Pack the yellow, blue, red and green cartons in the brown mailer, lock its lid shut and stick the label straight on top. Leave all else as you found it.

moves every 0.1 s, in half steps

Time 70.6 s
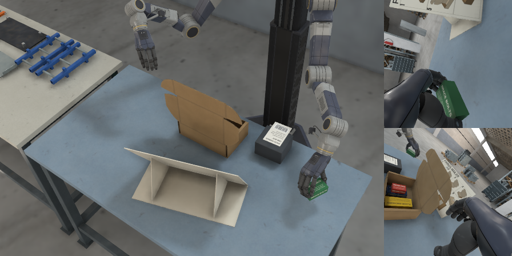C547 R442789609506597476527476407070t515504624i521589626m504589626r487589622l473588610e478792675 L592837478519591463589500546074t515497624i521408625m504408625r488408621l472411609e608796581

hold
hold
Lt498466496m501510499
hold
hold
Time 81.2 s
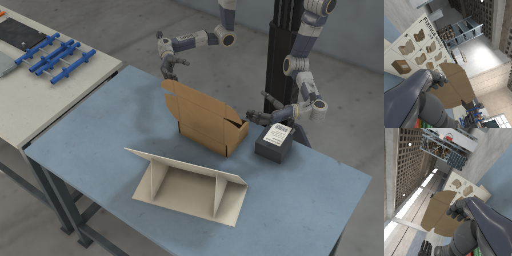C547 R471795603574479436437511423070t515504624i521589626m504589626r487589622l473588610e521814685 L545795548418479553556488582094t515507624i521398625m504399626r488399622l473402606e595812620

hold
hold
R503498503
L499498502
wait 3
Lt502499501i500499500
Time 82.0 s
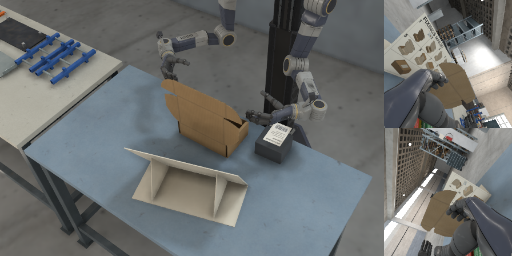C547 R471795603574479436437511423070t515504624i521589626m504589626r487589622l473588610e521814685 L545795548418479553556488582094t515508624i521398625m504399626r488399622l473402606e595812620

Lt524486502i501489496m500493499r500498499
Lt552456492i502477489m500477496r499488497l498496498
Lt557428473i505464475m500466491r498478493l494488493
Lt529414455i505468475m500463483r496468484l490482487
Lt492427456i503480482m500471481r496469479l489477480
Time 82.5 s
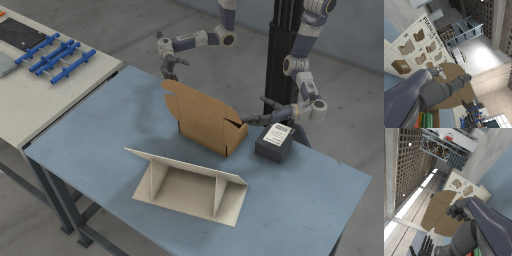C547 R471795603574479436437511423070t515504624i521589626m504589626r487589622l473588610e521814685 L545795548418479553556488582051t577427594i526363604m504359613r485371611l466390598e595812620

Lt479456472m500483486l492485486
Lt488482488m500492492r498490490l496493492
Lt494494497i501497496m500497497l499498497
Lm500510509l499499498
Lm500511511
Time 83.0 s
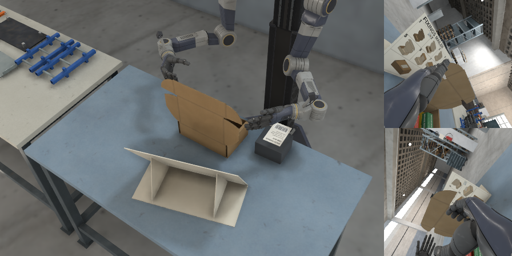C547 R471795603574479436437511423070t515504624i521589626m504589626r487589622l473588610e521814685 L545795548418479553556488582026t558397574i527359600m504352608r482355597l460378586e595812620

Lt498499500m499511510l500499499
Lm499512509
Lm498513509
Lm497513508
Lm499514507
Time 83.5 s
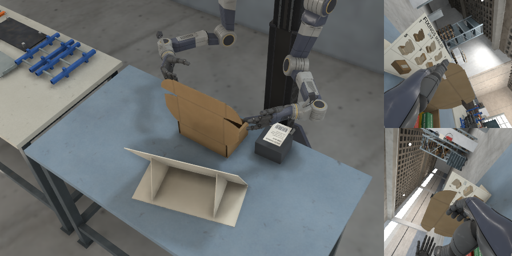C547 R471795603574479436437511423070t515504624i521589626m504589626r487589622l473588610e521814685 L545795548418479553556488582016t557397574i527359601m501371622r482355597l460378586e595812620

Lm501514506
Lm502514506
Lm502514505
Lm501515504
Lm500515503
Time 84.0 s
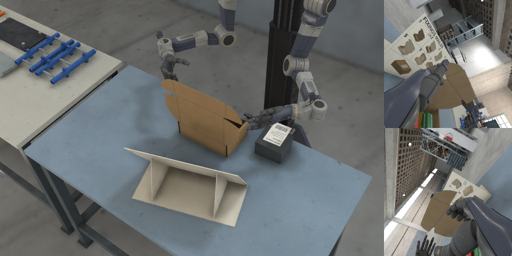C547 R471795603574479436437511423070t515504624i521589626m504589626r487589622l473588610e521814685 L545795548418479553556488582005t557397574i527359601m504394630r482355597l460378586e595812620

Lm500515502
Rt502502500i500502500 Lm500515501
Rt525515500i501511498m500508501r500503500 Lm500515500
Rt550540490i503534489m500522501r499515499l498507498 Lm500515500
Rt554563472i504542482m500544492r498533493l493519491 Lm501514499
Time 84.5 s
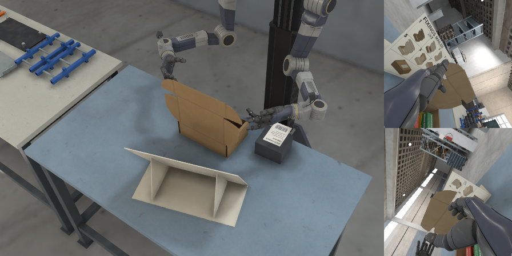C547 R471795603574479436437511423065t552527622i523611621m504604627r487598621l472590609e521814685 L545795548418479553556488582000t557397574i527359601m504418631r482355597l460378586e595812620

Rt528576456i504539477m500549482r496542485l489528484 Lm501514498
Rt492566457i503521484m500535482r496536482l489528479 Lm501514497
Rt481540473r497523483 Lm500514496
Rt484516490i501505494m501509491r499512489l497508491 Lm500513496
Rt493504498m501507493l499504496 Lm500513495
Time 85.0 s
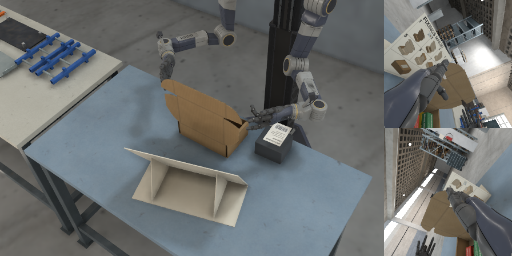C547 R471795603574479436437511423028t558603574i526641599m504650606r482644599l461619590e521814685 L545795548418479553556488582000t557397574i527359601m504439626r482355597l460378586e595812620

Rt497501500i500503496m500492507 Lm500513494
Lm500512494
Rm499488510 Lm500512493
Rm499487509 Lm501511492
Rm498487508 Lm501511492
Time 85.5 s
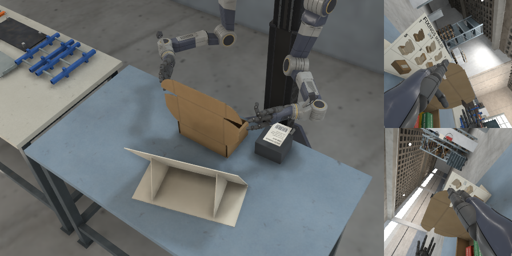C547 R471795603574479436437511423021t556603574i526643597m503635618r483645598l461621588e521814685 L545795548418479553556488582000t557397574i527359600m505459615r482355597l460378586e595812620

Rm497487508 Lm501510491
Rm499486507 Lm501509491
Rm501486506 Lm500507492
Rm502486505 Lm500505493
Rm501486504 Lm500503494
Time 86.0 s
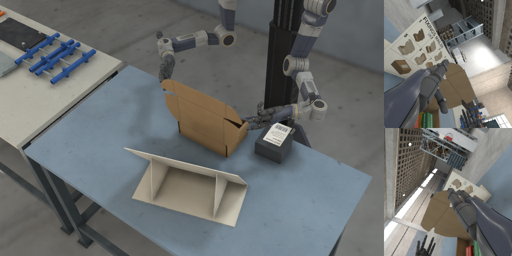C547 R471795603574479436437511423010t556603574i526643597m503613628r483645598l461621588e521814685 L545795548418479553556488582000t557397574i527359600m506471603r482355597l460378586e595812620

Rm501485503 Lm500501495
Rm500485503 Lm500501496
Rm500485502 Lm500500496
R495498490m500485501 L494498492m500500496
R476498463501500498500m501485500 L471498467m500500496
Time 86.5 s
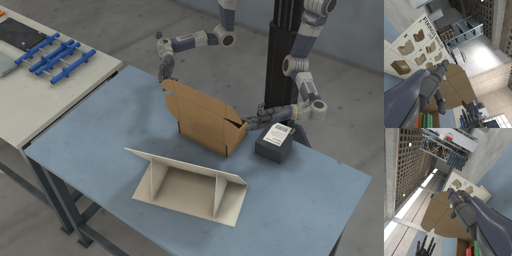C547 R470795601574479436437511423000t556603574i526643597m503589632r483645598l461621588e521814684 L544795546418479553556488582000t557397574i527359600m506472596r482355597l460378586e594812619

R466498444m501485499 L456500454m500500496
R480500446501500498500m501486498 L452500467503500500500m500500496
R505500467m500486498 L466500494m500500496
R528498498499500502500m500486497 L489498528497500500500m500500496
R540498521496500502500m500486496 L509500545495498503500m500499496e513512537
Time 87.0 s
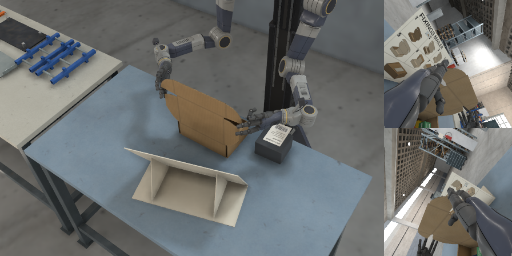C547 R469795592574479437438512423000t556603574i526643597m504567629r483645598l461621588e516813679 L535795543418479553556489582000t557397574i527359600m506471589r482355597l460378586e590809615

R543502529495500503500m500487495 L516502548495498503500m500499496
R539506528495500503500m500487495 L513504546495500503500m500499496
R537510524493500505500m500488494 L512508545495502506500m500499496r500500501
R541510523492498506500m501488493 L508512546495502506500m500499496
R547510519493498505500m501488493 L505512549493502505500i500498497m500499496r500502503
